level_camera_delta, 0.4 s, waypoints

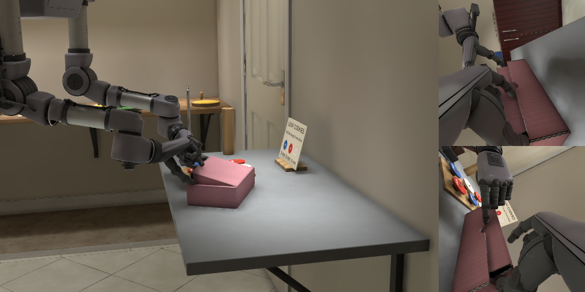R -75 375 1391, 67 73 14, 41 -52 75, 39, tips 13 10 124, 24 85 126, 5 44 74, -11 40 66, -27 38 59. L -55 394 1534, 81 50 -31, 29 11 95, 44, tips 13 -5 124, 24 -85 125, 5 -43 74, -11 -40 66, -27 -37 60. Base. Camera 1247, -1 21 98, 100 3 0

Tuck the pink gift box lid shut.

R500503501501500500507t505493500i500500500m500500500r500500500l500500500 L496504501503512492497t503497500i500500500m500500500r500500500l500500500 B500500500
